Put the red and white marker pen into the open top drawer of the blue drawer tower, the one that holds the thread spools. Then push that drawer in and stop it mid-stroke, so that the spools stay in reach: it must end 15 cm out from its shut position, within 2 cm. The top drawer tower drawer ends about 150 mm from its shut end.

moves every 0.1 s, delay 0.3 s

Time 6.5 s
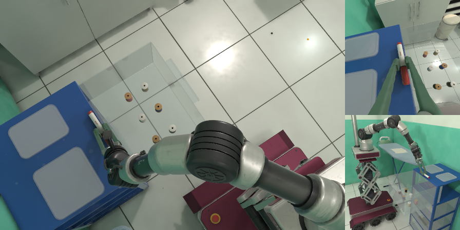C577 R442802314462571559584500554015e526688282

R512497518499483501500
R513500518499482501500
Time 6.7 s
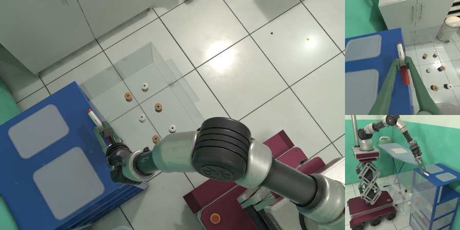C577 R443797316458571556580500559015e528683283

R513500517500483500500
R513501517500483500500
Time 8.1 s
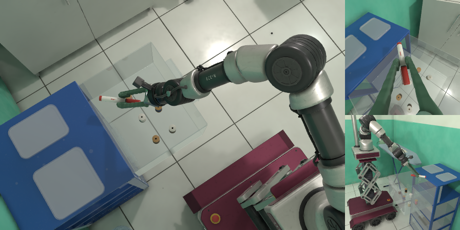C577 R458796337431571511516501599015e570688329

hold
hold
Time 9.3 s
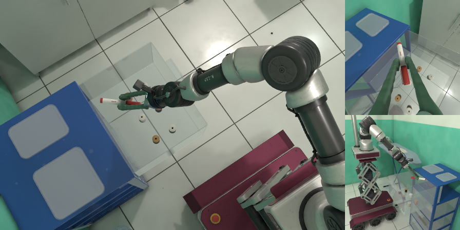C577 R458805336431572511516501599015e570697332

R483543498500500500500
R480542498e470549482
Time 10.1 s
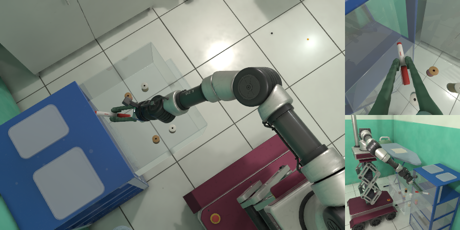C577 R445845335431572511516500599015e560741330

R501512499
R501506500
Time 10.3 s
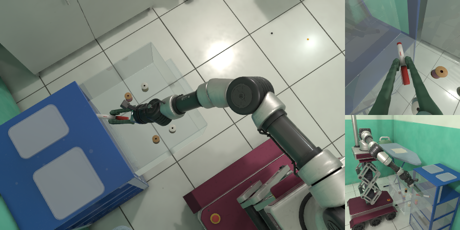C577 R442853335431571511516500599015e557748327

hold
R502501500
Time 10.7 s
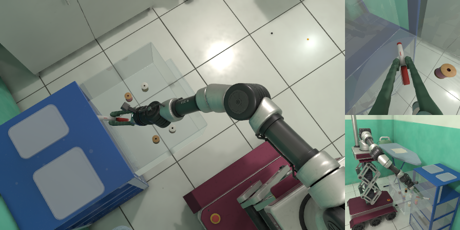C577 R442858335431571511516500599015e556754325

hold
hold
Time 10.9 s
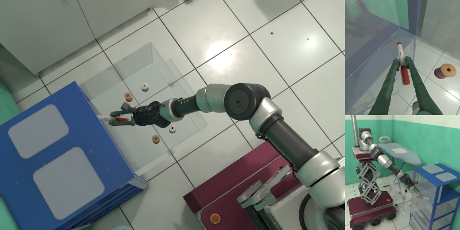C577 R442858335431571511516500599015e557754325

hold
R502498500
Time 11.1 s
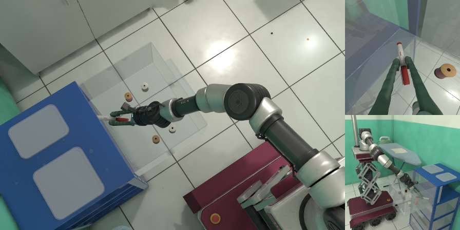C577 R442858335431571511516500599019e557754325

R505489500
R508479500
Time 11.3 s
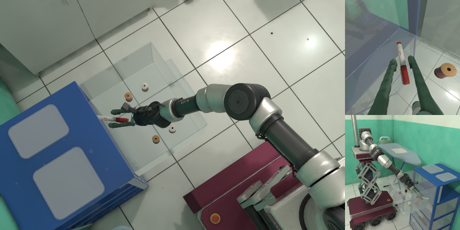C577 R442858335431571511516500599034e557754325

R515467502
R521459504500499500500e509464514
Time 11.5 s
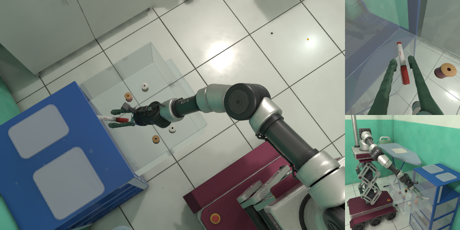C577 R442858335431571511516500599034e557754325

R527457508500498499500e516464516
R530459512499497499500e519465515
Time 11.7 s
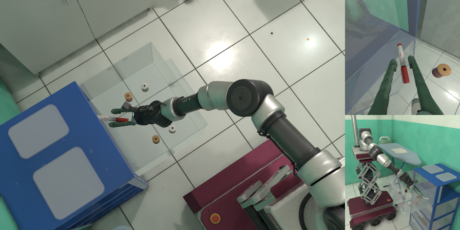C577 R444854335430571512516500599034e559750327

R532461514499497500500e517462512
R532461514499497500500e515459509
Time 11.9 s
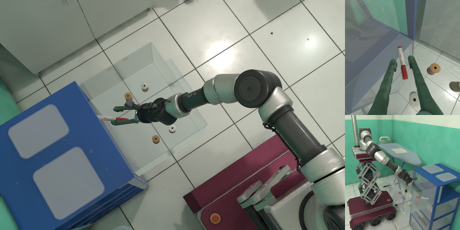C577 R448845335430571512516499599034e564743332

R533461515499496500500
R532461515499496500500
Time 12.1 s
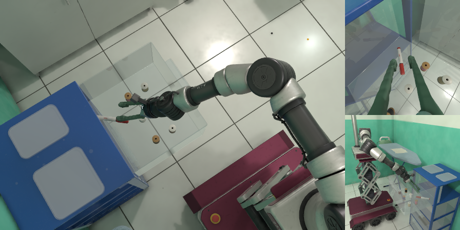C577 R454836338431571510514499599034e572735337

R534463515500497500500
R535464515500496500500
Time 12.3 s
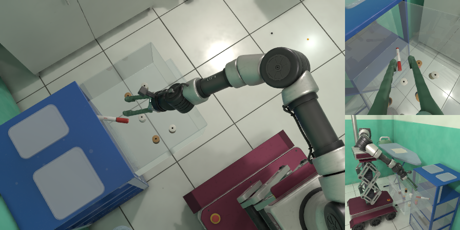C577 R461827340430571509512499599034e579726340

R538467517499495499500
R541472518499495499500
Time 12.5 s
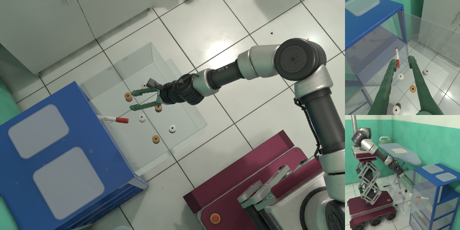C577 R468818343430571507509500600034e585717342

R543478518499495500500
R547483519500494500500
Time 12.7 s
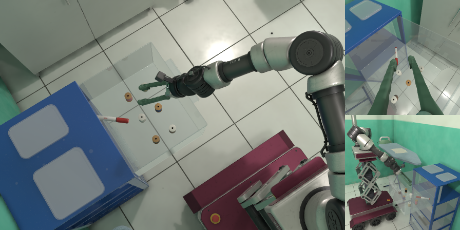C577 R476811346430571506507499600034e592708343

R548491519500494500500e512479493
R548496520499493500500e509482493
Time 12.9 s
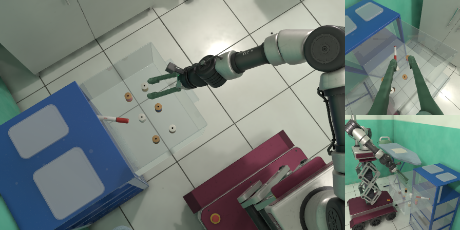C577 R485804349430572503504499600034e598699342

R547501518499493500500e508490496
R547506518500494499500e507494498
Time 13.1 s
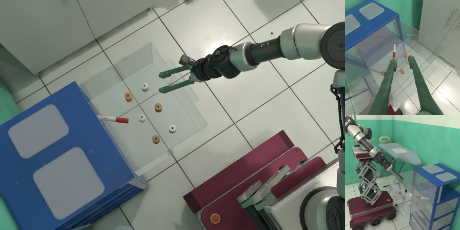C577 R495801353430571500499499600034e606694341

R537521514500495500500e500508503
R526535511500496500500e496525509
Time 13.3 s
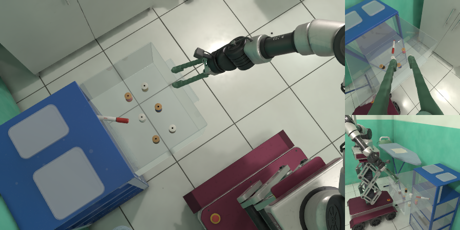C577 R503800356430571498496499600034e611690339

R512534506e494527509
R504526502e492520506
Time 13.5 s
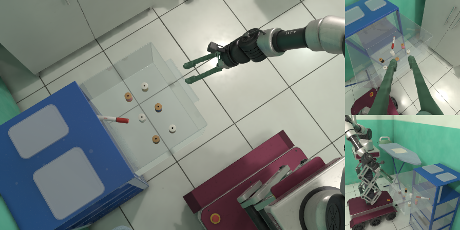C577 R513800360430571494491500600034e615689339

R500513499e491510503
R498504499500500499500e492503501
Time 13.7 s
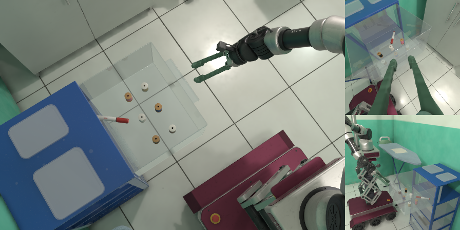C577 R522808362430571491487500599034e616694341

Re493499500
hold
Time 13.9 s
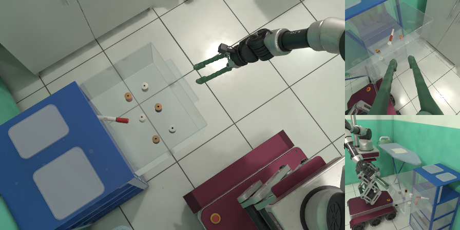C577 R523814363430571490486500599034e616700342

hold
hold
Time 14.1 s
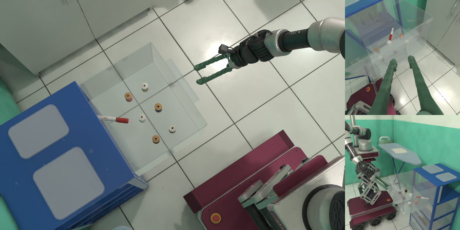C577 R524815363430571490486500599034e616700342

R484500489501500499466
R480500486
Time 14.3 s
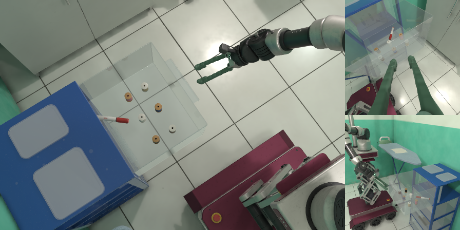C577 R524815364430571490486500599034e614700342

R484501490
R486500491500499500500
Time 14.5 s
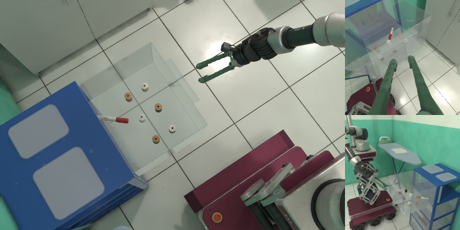C577 R525815364430571490486500599034e613700343

R484499490
R479499487
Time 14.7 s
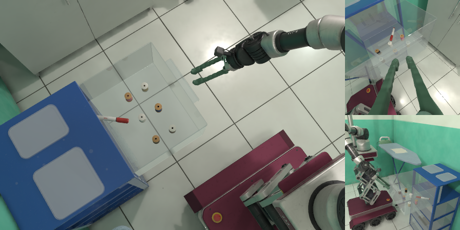C577 R521815361431571490486500599022e611700343

R470499481
R461500475500499500500
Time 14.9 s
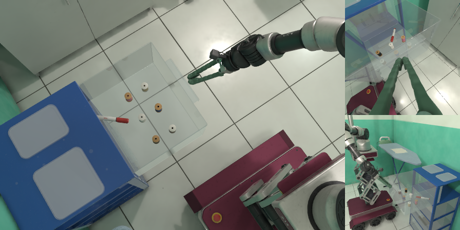C577 R516816359431572490486500599000e609701343

R460500474500498501500
R465500477
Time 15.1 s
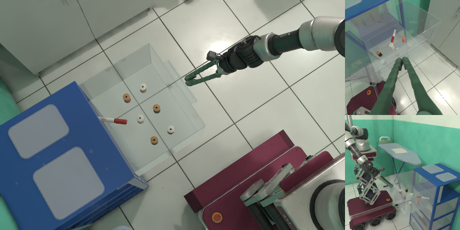C577 R514815357431572490486500599000e606701343

R472500482500499500500
R476500484
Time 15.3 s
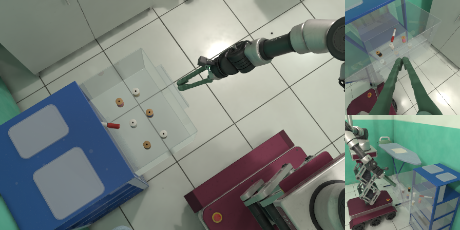C577 R505815352431572490485500599000e601702342

R480500487500499500500
R483500489
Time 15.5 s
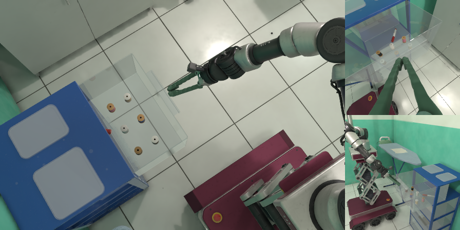C577 R499815349431571489484500599000e596704342

R485499490
R487499492
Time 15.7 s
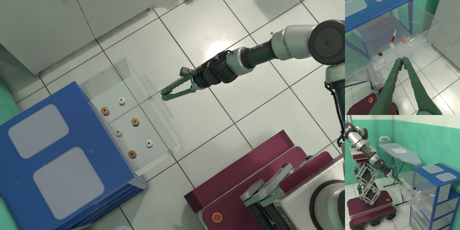C577 R492815344431572489483499599000e592704342

R491500495
R496500498
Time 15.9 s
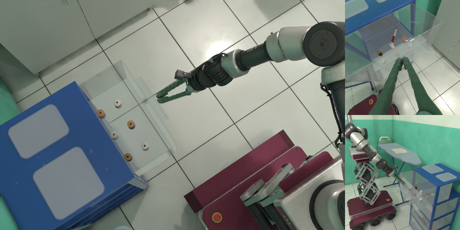C577 R489815342431572488483500599000e589705341

hold
hold
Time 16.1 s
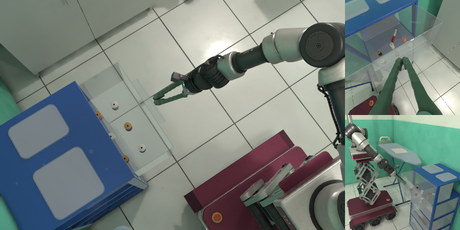C577 R487815341431572488483499599000e587705341

R508498505500500500540
R518495511500500500540
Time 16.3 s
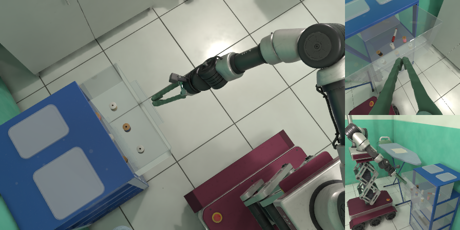C577 R485815340431571488483500598000e586706341

R525485516500500500540
R527475519500500500540
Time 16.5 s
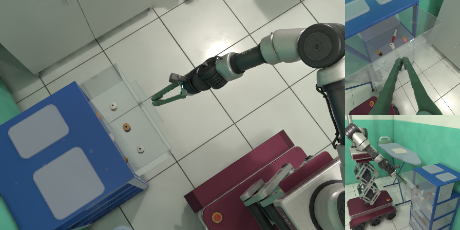C577 R486815340431571488483500598000e586706341

R520474513499499500540
R512479507499499500538
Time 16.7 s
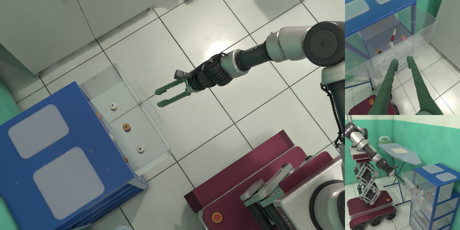C577 R491813343431571488483500598039e590704341

R504488504
R501497501
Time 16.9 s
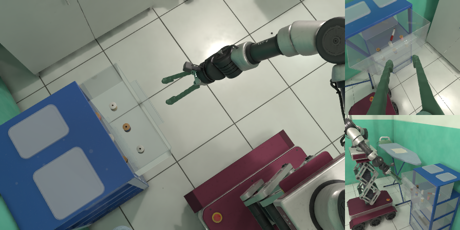C577 R497807347431571488483499599070e594697340

hold
hold
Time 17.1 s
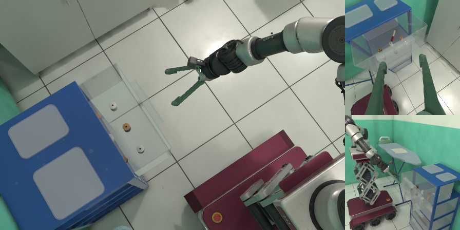C577 R499803349431571487482500598096e596692339

hold
hold
R498500499
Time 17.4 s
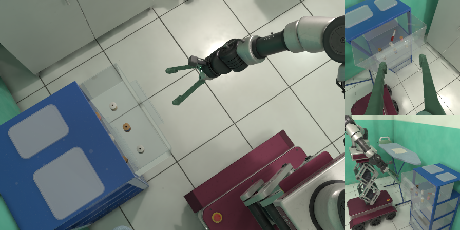C577 R499803349431571487482500598096e596691338

R496500499
hold
R498500499
R499500499
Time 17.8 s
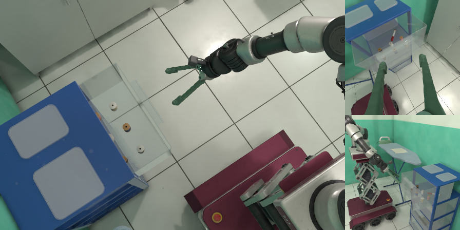C577 R499803349431571487482500598096e595691338

hold
hold
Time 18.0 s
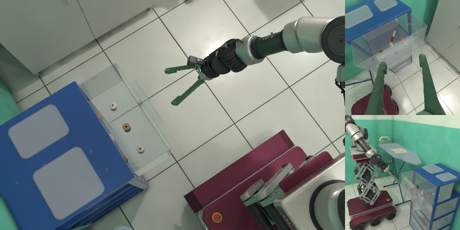C577 R499803348431571487482500598096e595691338

hold
hold
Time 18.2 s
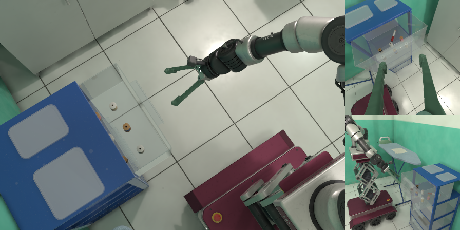C577 R499803348431571487482500598096e595691338

hold
hold
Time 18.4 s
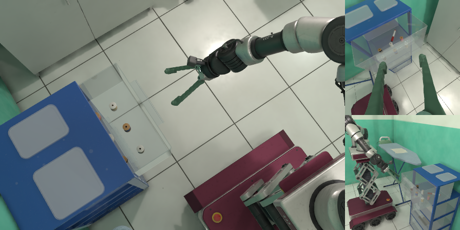C577 R499803348431571487482500598096e595691338

hold
hold
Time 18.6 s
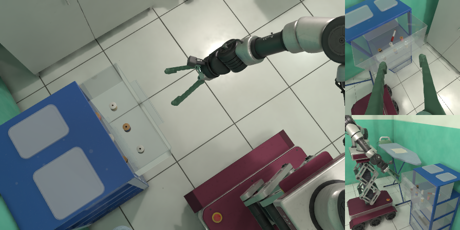C577 R499803348431571487482500598096e595691338

hold
hold
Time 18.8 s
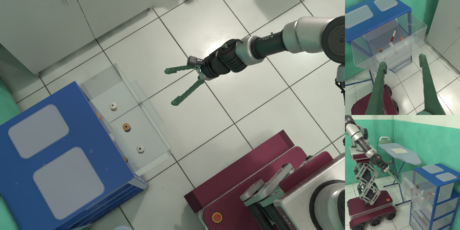C577 R499803348431571487482500598096e595691338

done
